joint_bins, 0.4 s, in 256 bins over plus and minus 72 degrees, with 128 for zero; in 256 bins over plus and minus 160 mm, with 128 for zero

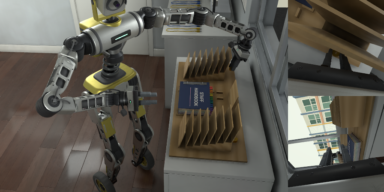R joints 67 55 -117 134 -64 -48 23, 373 -45 1021, 70 71 -1, 6 -7 -100, 30. L joints 71 66 -77 54 -80 97 -141, 411 511 941, -21 -28 -94, -79 62 0, 23. Torso joints 467. Base. Camera 1175 -778 1894, -60 51 -62, 67 74 -5

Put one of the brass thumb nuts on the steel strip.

128 128 128 128 128 128 128 69 142 115 125 128 127 133 145 0 128 128 128 128
